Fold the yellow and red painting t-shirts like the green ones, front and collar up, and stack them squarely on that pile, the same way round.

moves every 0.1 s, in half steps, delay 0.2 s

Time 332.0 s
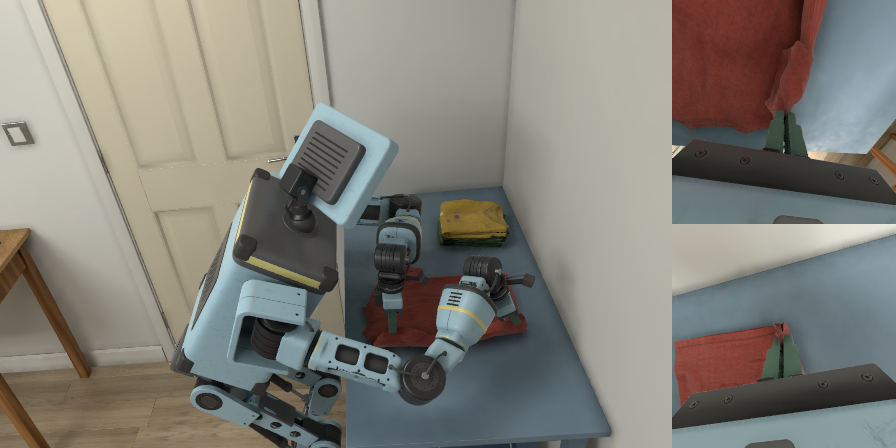C535 R587775518544590504502503400002e518752455 L508774518497599483500483401004e524738598

R500510534475512503500 L500510534482498498500
R501514530475512503500 L499514530482500500500e485526565
R501518526476512501500 L499518526482500500500e481526562
R500522522476512501500 L500522522482500500500e478530558
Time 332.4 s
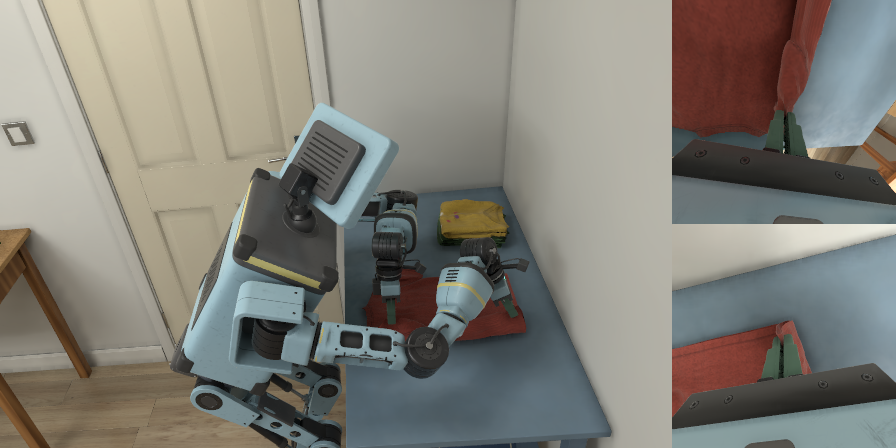C535 R587777526541589481492483402002e522746475 L508776527498595469500469405004e522745617

R500522516476512501500 L500526518484500500500
R500522514478510502500 L500526514484500498500
R499520510484508502500 L501522510488500499500
R499514506488506501500 L499516506492500499500
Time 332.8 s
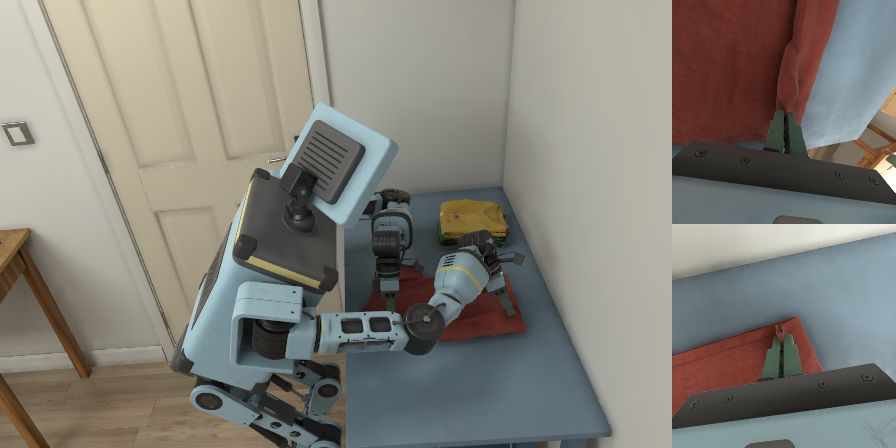C535 R587782530538585464485467407002e522744486 L508780530499591458500458409004e518750626

R500508500 L500510502
R500502500 L500504500498498500500
hold
L500500500500500500500
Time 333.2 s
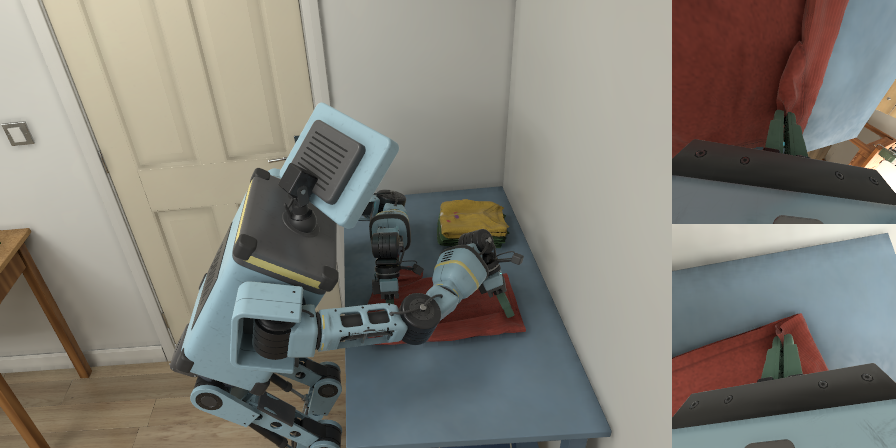C535 R587784531537582456482460410002e521744494 L508783532500588453500453412004e514754631

hold
L500500502
L499498506
R500500502 L501498510
L501500512
R500500502 L501500512
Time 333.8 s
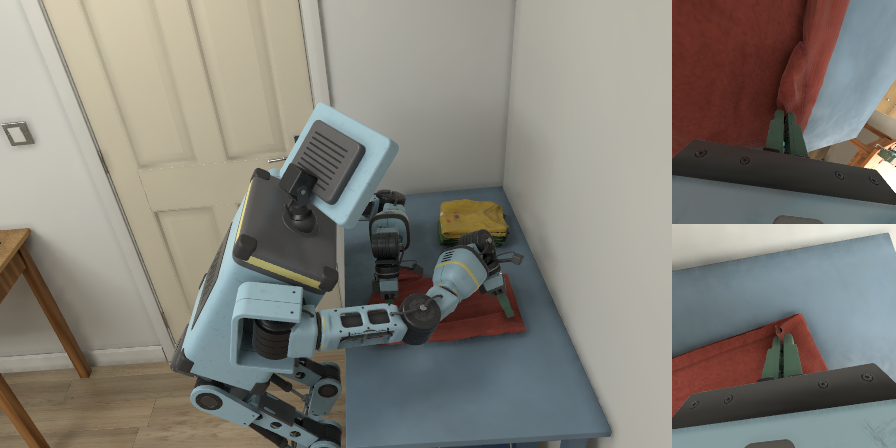C535 R587784531537582456482460410002e521744494 L508783532500588453500453412004e514755632

R500500502 L501498510
L501498510500502500500
L499500508
hold
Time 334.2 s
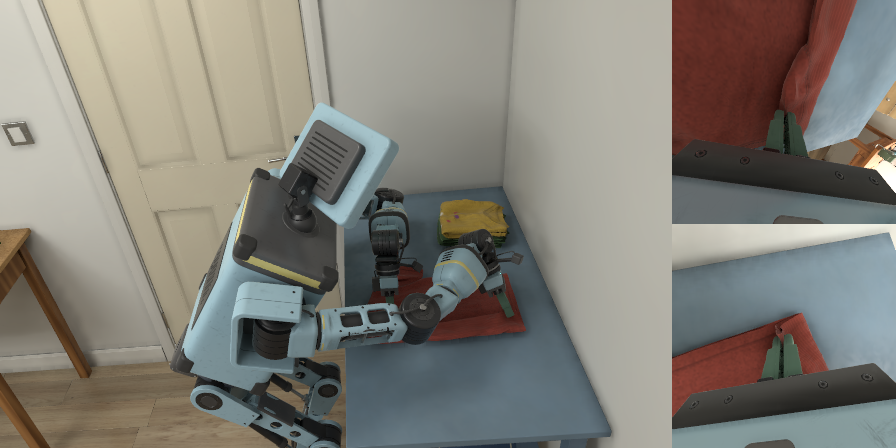C535 R587784532536582456482460410002e521744494 L508783535500588453500453412004e513754635

R500500500 L500500500
hold
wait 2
R500500500504498502510 L500500500506500499504
R500500500508496503512 L500498500514500500514
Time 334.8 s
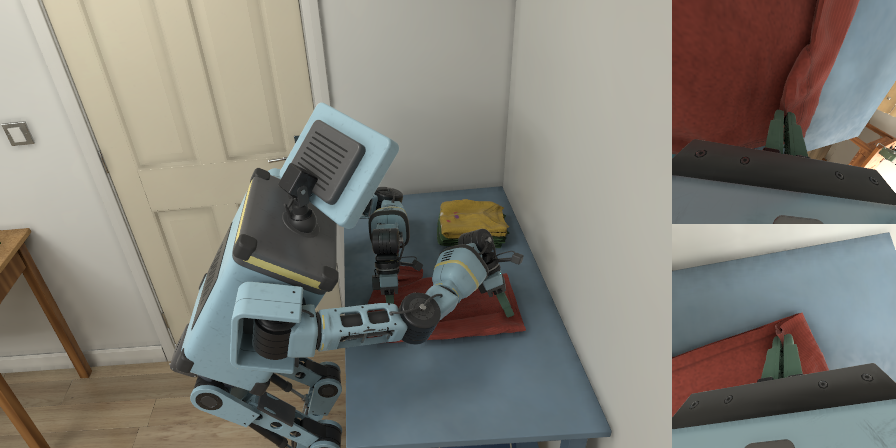C535 R587784532537582456482460410002e521743494 L508783536499588453499453412004e512754636

R500500498514494501500 L500498500522498500500
R500500500522492502508 L500500500528498499510
R500500498526490503500 L500500500532500497500
R500500500528488501505e502514442 L498500498534500500507
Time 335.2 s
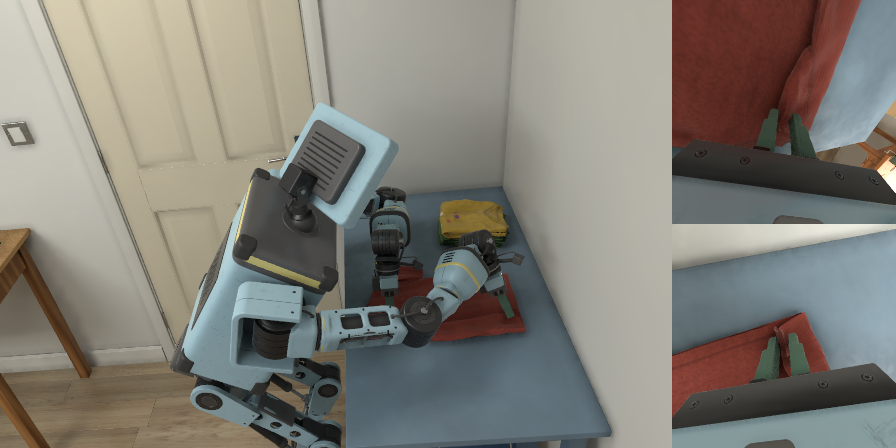C535 R587784532537585463485466407014e521744491 L508783536500592462500462408018e516751631

R500500500530486501500 L498500498534500500500
R502502498532486503505 L500500498532500499506
R502500498530488503500 L500502498532500499500e515468437
R502500502528490501500 L500502500530502501500e514454447
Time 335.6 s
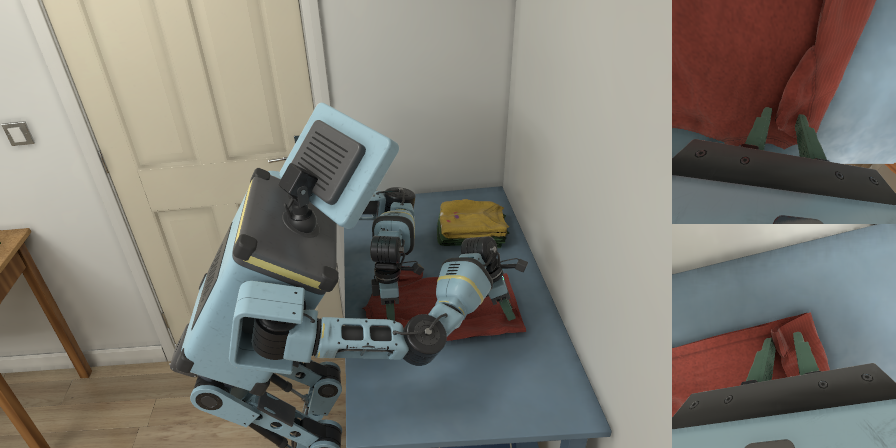C535 R587784532538591485494486401027e522748479 L508782535501599486500486401034e522744617

R503500512522492500500 L500500514522500500500e509452475
R501502524514494501500 L501502530514500500500e504468504
R501502532508496503500 L500502540510500499500e502470522
R500502534508498503500 L499502542508500501500e499466524
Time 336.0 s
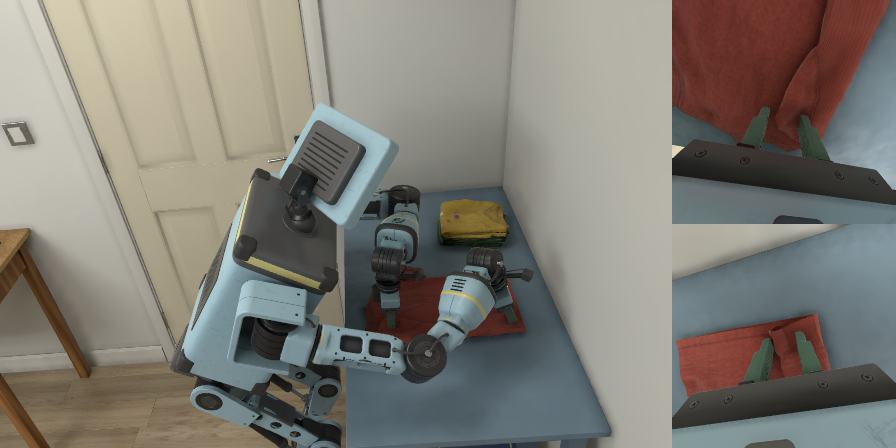C535 R587784532537593507502507400032e520752471 L508783536500600508500508400040e524736607

R501498530 L500500538e497476530
R501500528502500502500 L500500536502500500500
R501500526 L502500538
R500500520500500502500 L502500536
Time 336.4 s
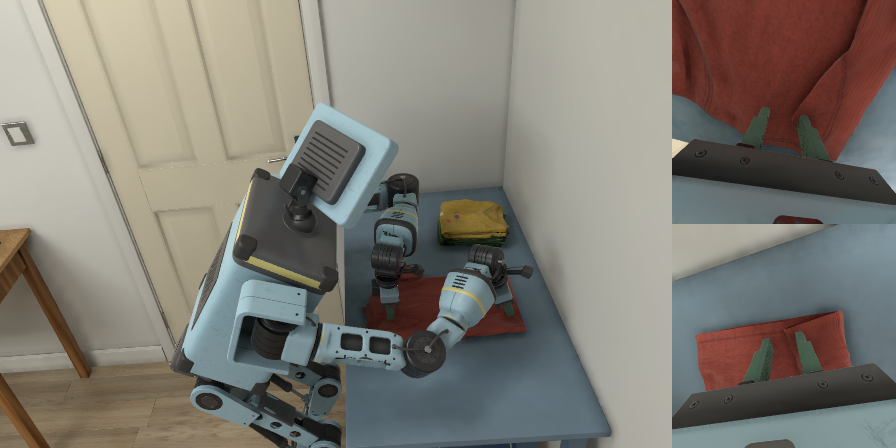C535 R588784539535593513504512401032e520752475 L508783545500599514500514401040e524729612

R501498512498502502500 L503496532498504500500
R501496508496506504500 L507492531496506502497
R501492506496508504500 L509486531496506502500
R502488504496508504500 L511480531496506502500
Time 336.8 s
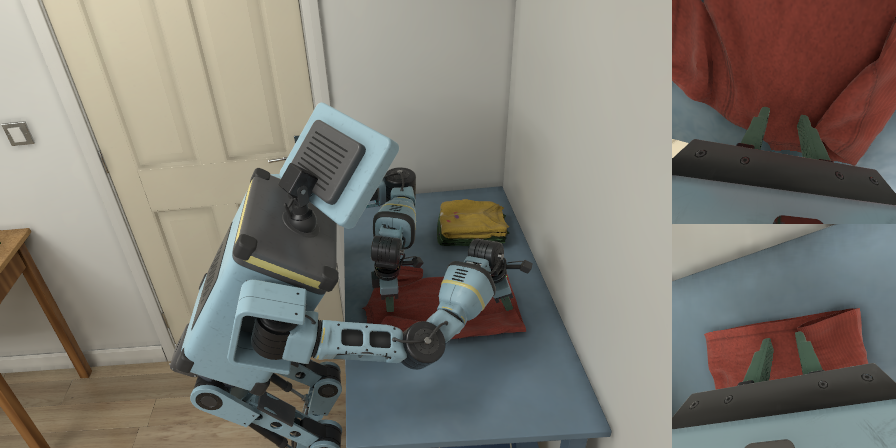C535 R588784544533593512503512401032e521751480 L508783553501599513499513401040e523729621

R502486502496508504500 L513478530496508500500
R502486502496510504500 L513480530496508500500
R502486502496508504500 L513484530496506502500
R504488502498508504500 L513488530496506502497
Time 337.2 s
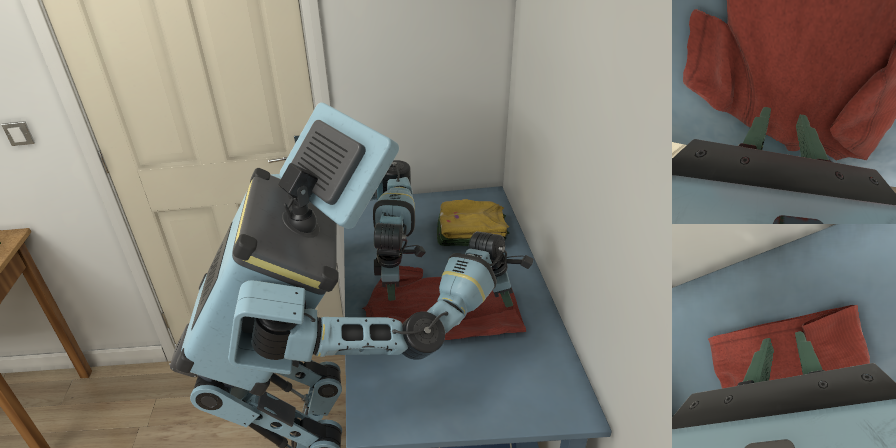C535 R588782545531595507497508400032e521747485 L510779560501600510494510401037e520728631

R504490500498510504500 L513494532496508500497
R502490498496510504500 L513498532494508499500
R500492496493510505500 L512500534494510501500
R502494496495512506497 L512500534496510502500
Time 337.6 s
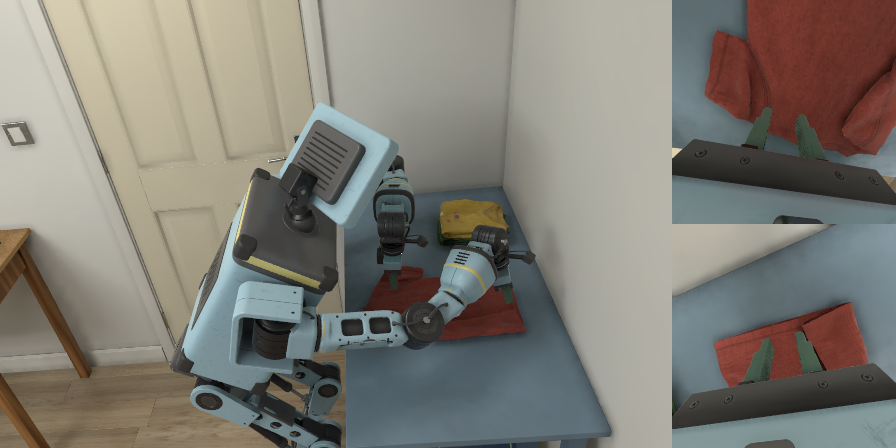C535 R589779545529596503490506401032e522743489 L513776567501600507488507401034e516727640

R503494494496512504500 L513500532496508500500
R503494492496510504500 L513500528494508499500
R503496494498506504500 L510500523496506500500
R503496494498504502500 L508500517498504500500
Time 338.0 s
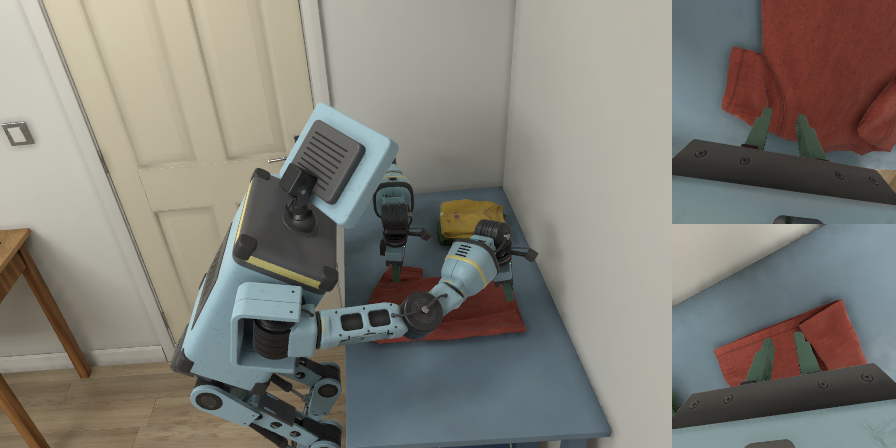C535 R589777544525597496481501402029e522740493 L516776574500600502481502402034e510728649

R500498496498502502500 L505500509
hold
hold
hold
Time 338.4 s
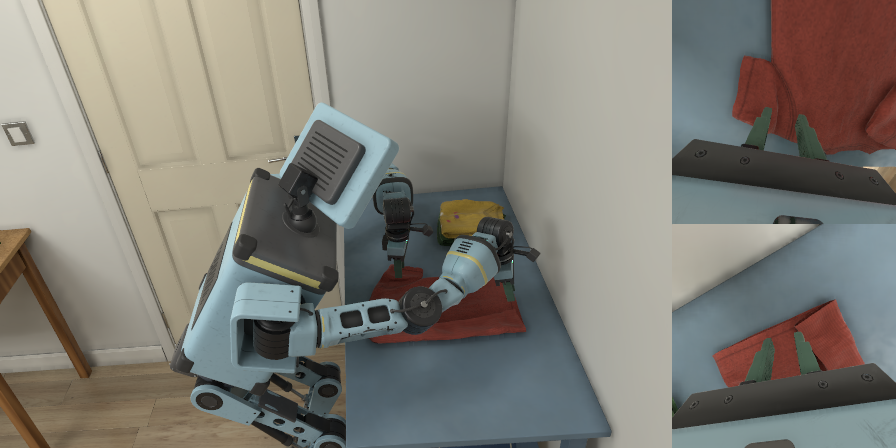C535 R590777543523597494477499403029e522738495 L518776578500600500478500403034e507729654

B501500505
B503499519
B507497537
R500502502 B509496551
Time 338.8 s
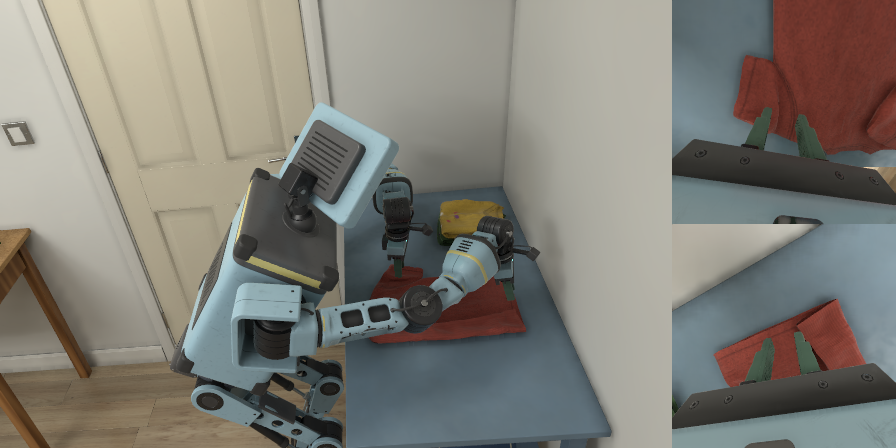C535 R590777545523597494479499402029e522738496 L517776579501600500479500402034e507729654

L500502500 B510496556
B510497552
B508498539
B504499521
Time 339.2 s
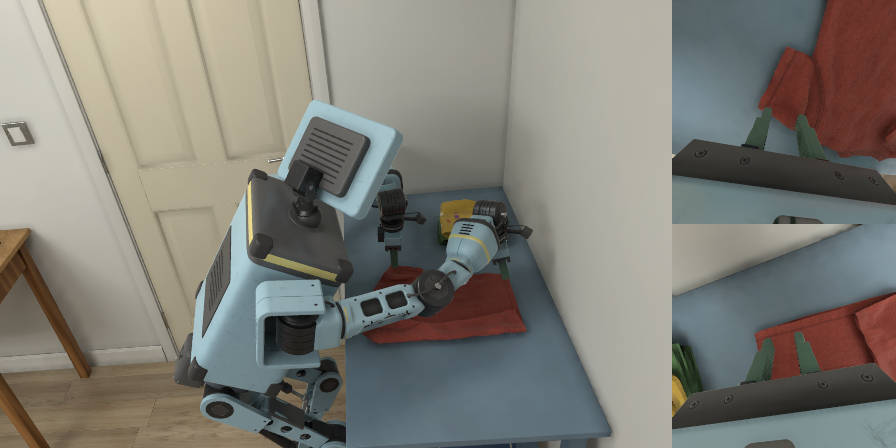C535 R591777572524597498496499400029e533738513 L514776593501600500496500400034e490729666

hold
hold
hold
hold
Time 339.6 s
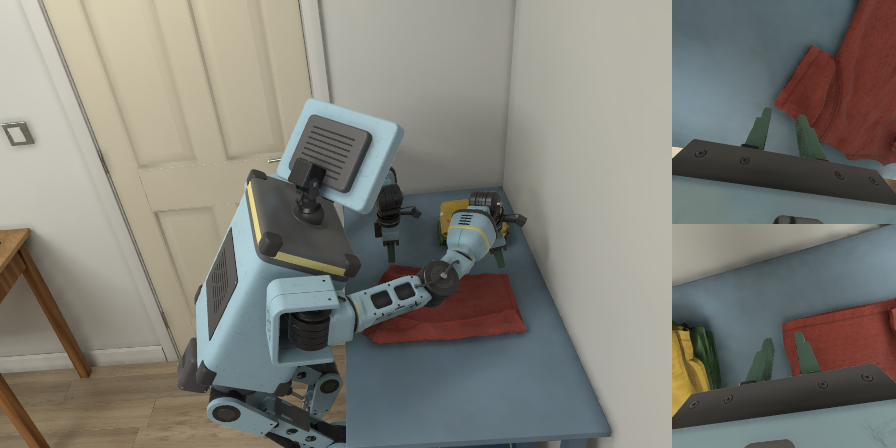C535 R591777578524597499499499400029e535738517 L513776596500600500500500400034e486729668

hold
hold
R500514498 L502514500
R502526496 L504530500
R503532494502500502500 L504534502
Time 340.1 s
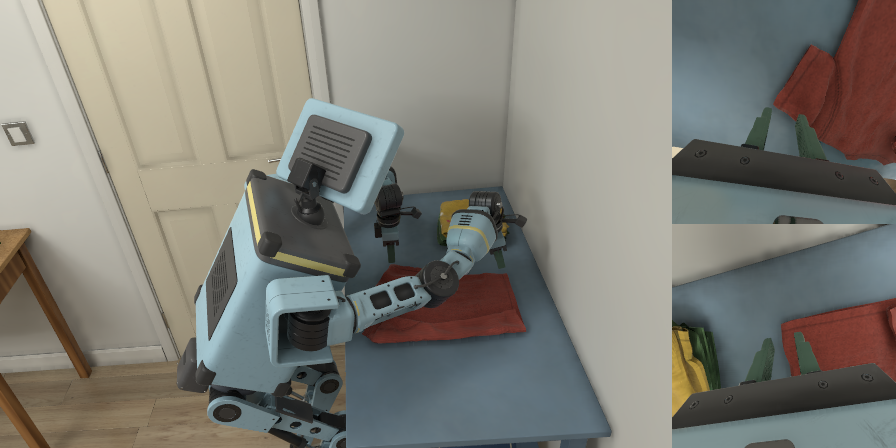C535 R591777578524597499499499400029e534738517 L513776596500600500500500400034e486729668

R503530494 L504532502
R501530494 L504534500
R500528496 L504532500
R502518498 L502520500
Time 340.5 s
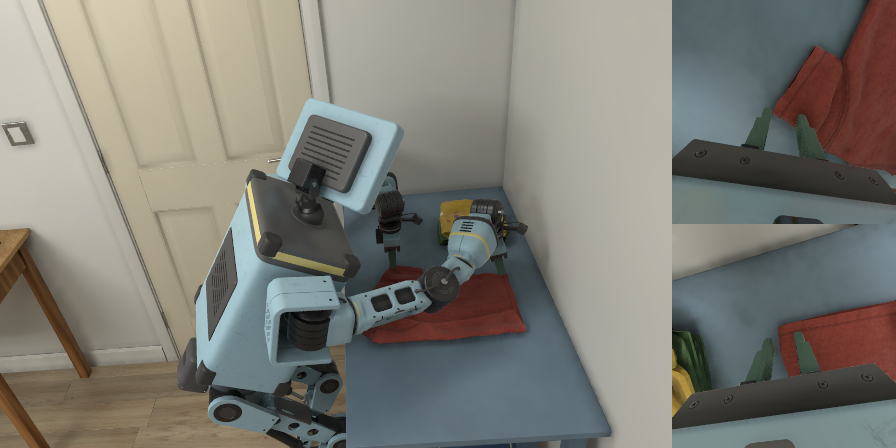C535 R591783577523597500499500400029e534742515 L513783596500600500499500400034e485733668

hold
R500500500
hold
hold
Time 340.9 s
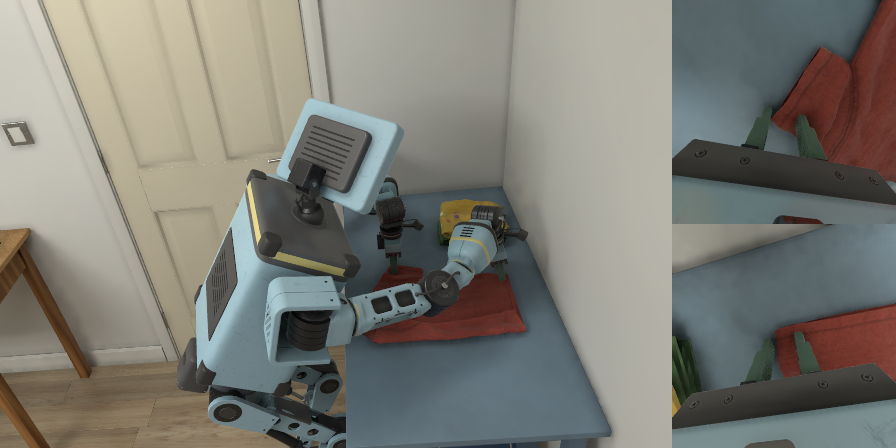C535 R591787577523597500499500400029e534744515 L514787597500600500500500400034e485735668

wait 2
R500502500 L500502500
R502506500 L500506500
R502508500 L500506502
R500506498 L500506500
R500508496 L500506496500500502497
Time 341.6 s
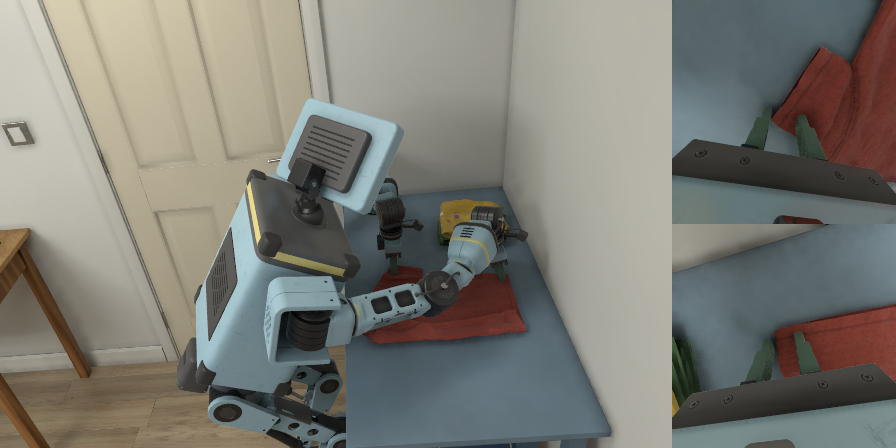C535 R591788577523597500499500400030e534744515 L514788597501600500499500400034e485735668

R502508496500500502496 L500506496500500502490
R501508494 L500506496500500500495
R501508492500500500492 L500506496502500500497
R501508494500500500492 L501506494
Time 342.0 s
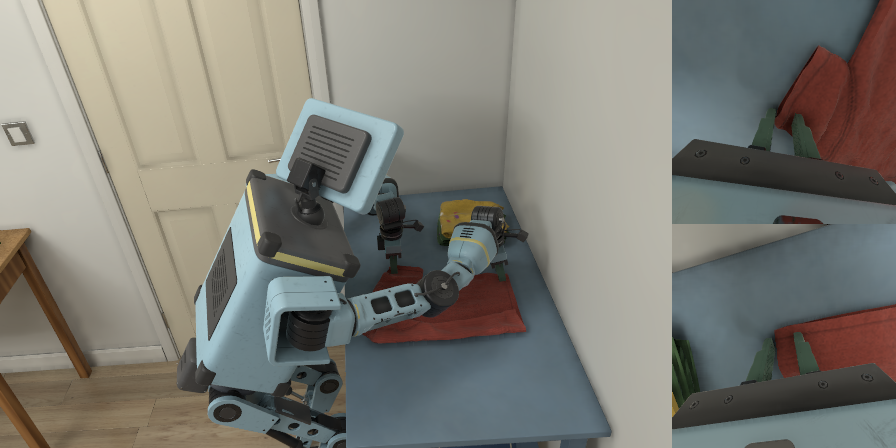C535 R591788576523597500499500400025e534744515 L514788596500600500500500400024e485736667

R501508494502500500492 L501506494500500500492
L500506496500500500500
R500508496500500502497 L498506496502500502496
R501508494 L499506494
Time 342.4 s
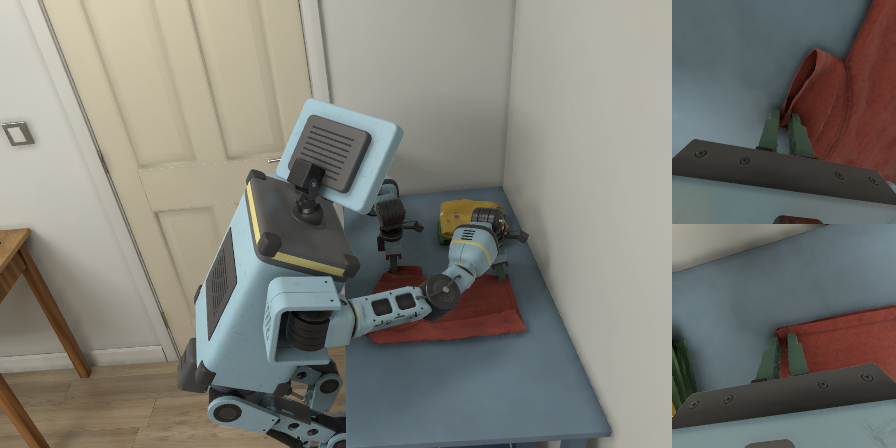C535 R591788575523597500500501400012e535745513 L514788595501600500499500400014e486736667

R503508494500500500497 L500506496500500500496
R501508492 L501506494
R501508494
hold
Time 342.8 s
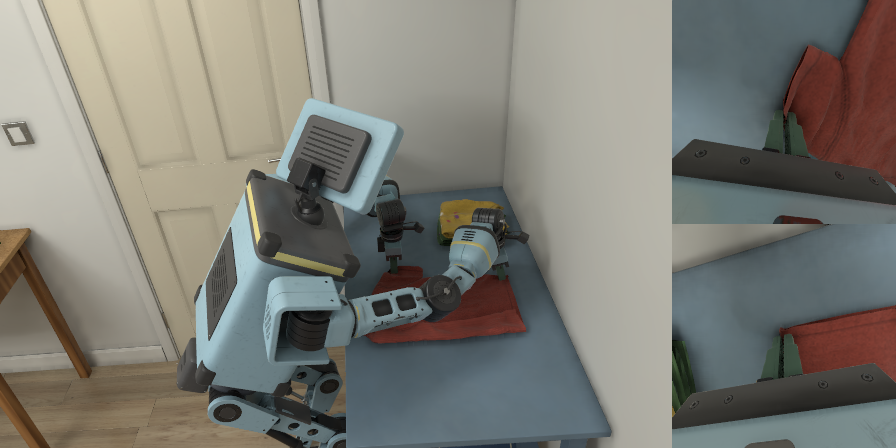C535 R591788574523597500500501400003e535745512 L514788594501600500500500400005e487736666

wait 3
R502510498
L500504498
R500508498
L500506500
hold
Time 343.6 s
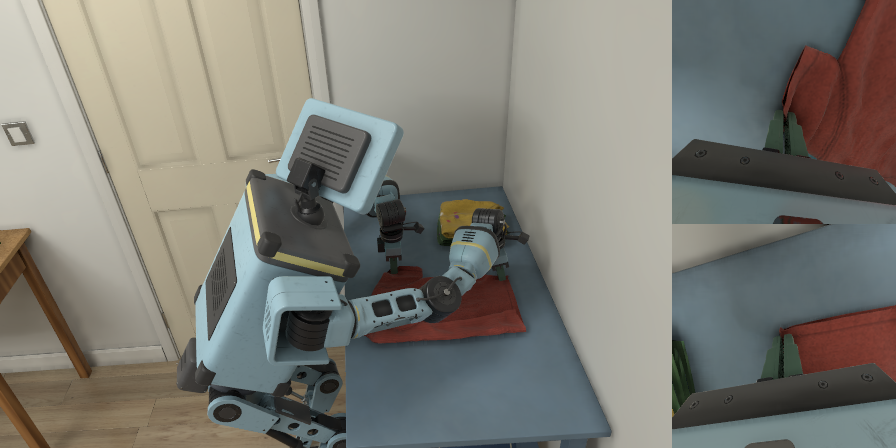C535 R591788574523597501500501400003e535746511 L514788593501600500500500400005e488736665

hold
hold
hold
hold
R502510498
hold
R500508498
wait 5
R502510498
hold
R500508498 L500508500
hold
L500506500
hold
hold
R502510498
hold
R500508498
hold
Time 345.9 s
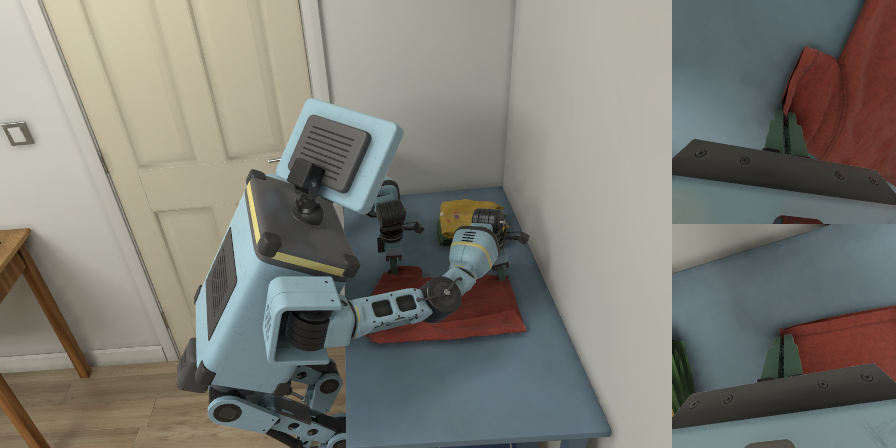C535 R591788574523597501500501400003e535746511 L514788593501600500500500400005e488736665

hold
hold
hold
R502510498 L500504500
L500506500
hold
R500508498
hold
hold
hold
R502510498
hold
R500508498
hold
hold
hold
R502510498
hold
hold
R500508498
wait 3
Le498522498
Le496536496
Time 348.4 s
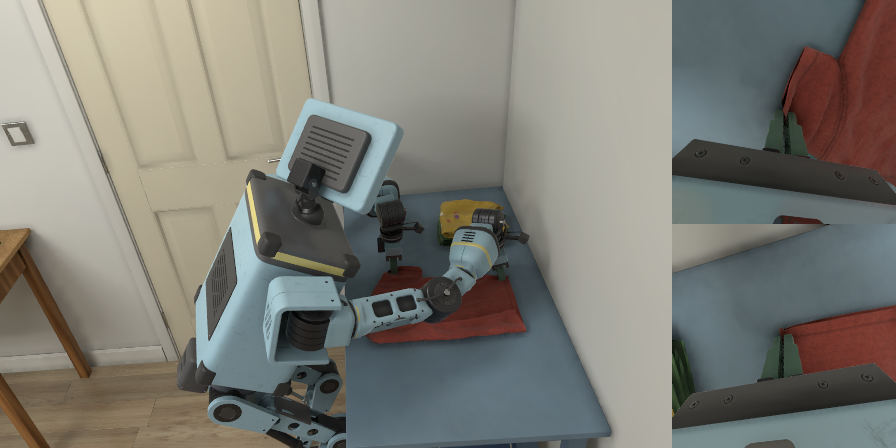C535 R591788574523597501500501400003e535746511 L514788593501600500500500400005e488736665

L500504500e496536496
R502506496 L500498498e501520494
R500500496 L498488496
R501494494502500502500 L501476492502500500495
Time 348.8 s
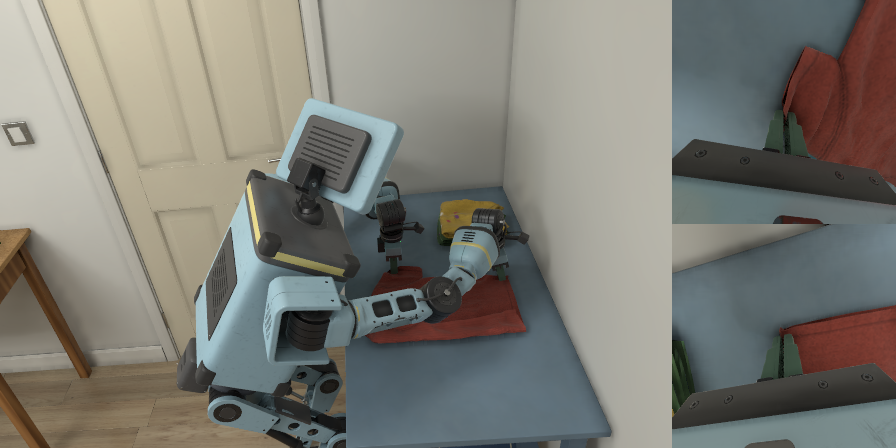C535 R591788574523597501500501400003e535746511 L514788593500600500500500400005e487741665

R501488494504500500500 L501466488
R501484494504498500500 L500462484502500502500
R499484494504498500500 L500460482504500502500
R501482494504500500500 L500462478e526464481
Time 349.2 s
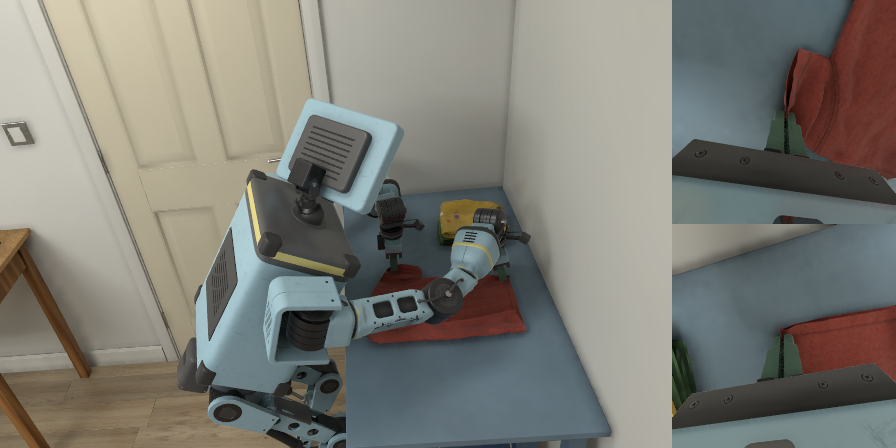C535 R592786573523597502500502400003e536746509 L514782591500600501500501400003e491739662

R501484492504500500500 L501464476502500500500e524452480
R499486490506498499500 L499466474504500500500e527456477
R499488490506498499500 L499468470504500500500e527456473
R501488488506498501500 L499470468504500500500e526452469
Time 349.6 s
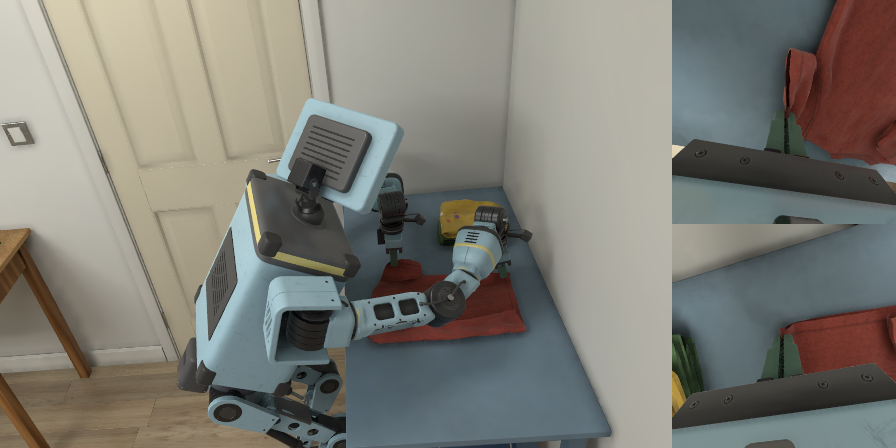C535 R592782571522597505501505400003e537746507 L514775587499600503500503400003e495732659

R499486488508498501500 L500472466504500500500e526460465
R499490488508498499500 L498476464504500500500
R501492486508500499500 L498480462504500500500
R500494486508498501500 L500482460504500500500e525470454
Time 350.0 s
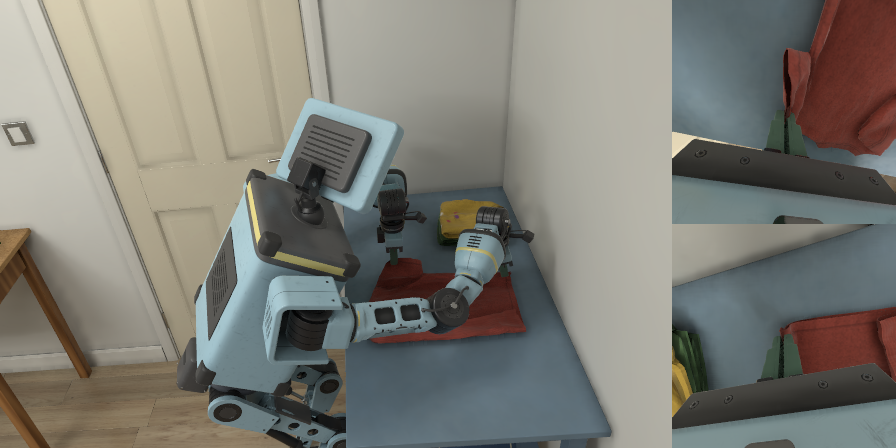C535 R591780569522597511502510401003e538747501 L514768580499600506500506400003e501723651

R500494486508498501500 L501484458504500498500e521456456
R500494486508498499500 L499484458504500500500e519462454
R500492486508498499500 L499488456504500500500e521474452
R500500484508498501500 L499496456504500500500
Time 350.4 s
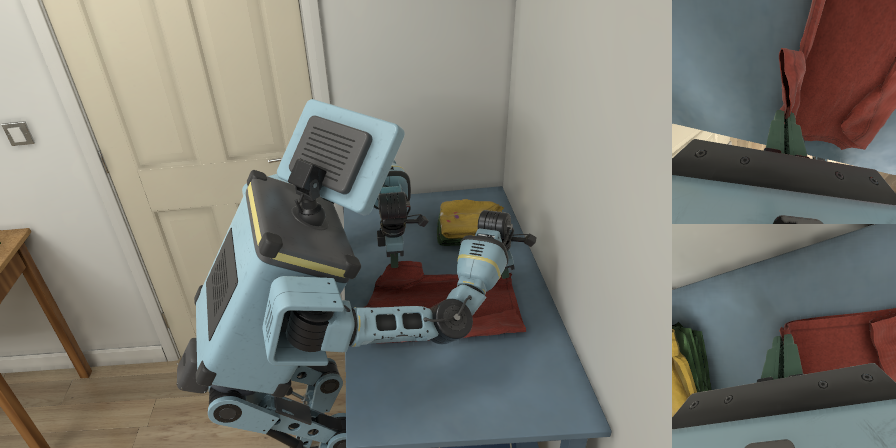C535 R591778566522596517503516401003e539750496 L514764571500600509500509400003e507716642

R502500484508498499500 L499498456504500498500
R500500484510498499500 L499502456506500499500
R498502486510498499500 L499504456506500501500
R500502484510498499500 L499506456504500500500
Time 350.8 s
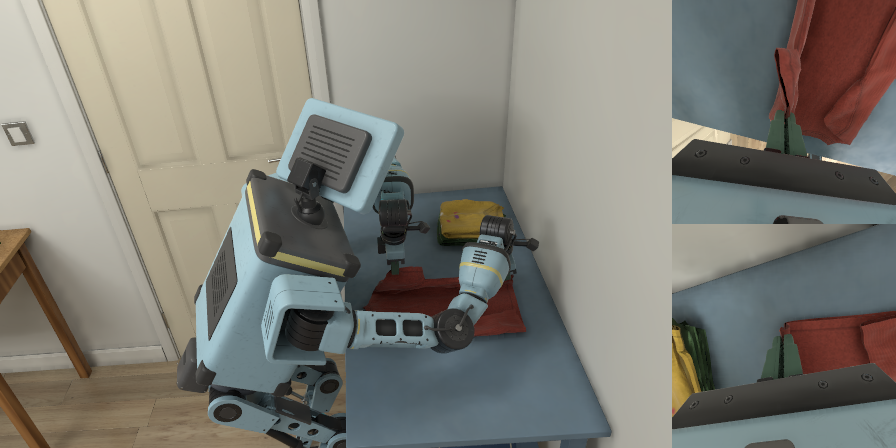C535 R591777562523595523505522403003e539753490 L513762561500599513500513401003e511712631

R500504486510498499500 L499508458504500500500
R501504486510498499500 L499510458506500499500
R500506486510496499500 L499514458506500499500
R500508484510496499500 L498520460506500501500
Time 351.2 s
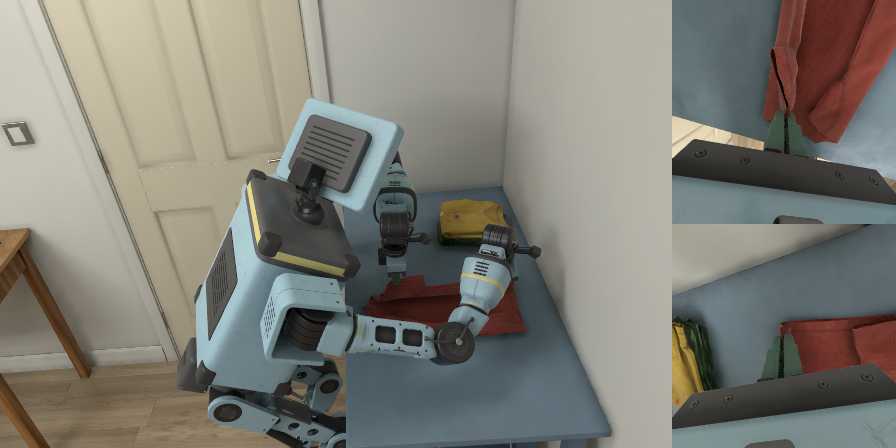C535 R591778559523592531507530405003e538757484 L513763551499599517500517401003e514712619

R500510486510498499500 L498524462506500501500
R501512488510498499500 L500526466
R499512490510498499500 L499530470504500498500
R499514490512498499500 L499532472506502499500
